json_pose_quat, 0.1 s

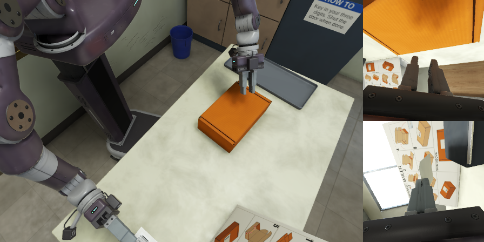R 366 -576 961, 92 -37 -13, -12 4 -99, 0. L 586 -26 971, 29 -54 -79, 88 47 0, 22. Base. Camera 491 -524 1519, -15 48 -86, 96 29 -1
{"right": {"position": [0.366, -0.576, 0.961], "rotation": [0.368, -0.422, 0.621, -0.548], "gripper": 0.000}, "left": {"position": [0.586, -0.026, 0.971], "rotation": [0.279, 0.486, 0.811, -0.169], "gripper": 0.022}, "base": [0.000, 0.000, 0.000]}

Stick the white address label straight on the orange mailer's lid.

{"right": {"position": [0.382, -0.522, 0.957], "rotation": [0.368, -0.419, 0.622, -0.550]}, "left": {"position": [0.597, -0.033, 0.968], "rotation": [0.280, 0.486, 0.811, -0.168]}}
